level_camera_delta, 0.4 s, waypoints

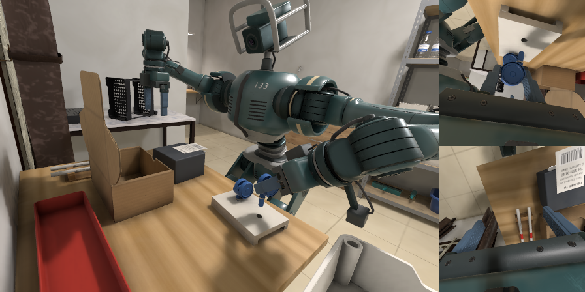R -208 121 713, 0 100 0, 66 0 -75, 110. L 118 200 378, -43 64 63, -83 0 -56, 42. Base. Camera 296, 2 31 95, 100 -8 0

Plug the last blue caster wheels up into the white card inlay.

R500500500 L499510499500499500497 B500500500
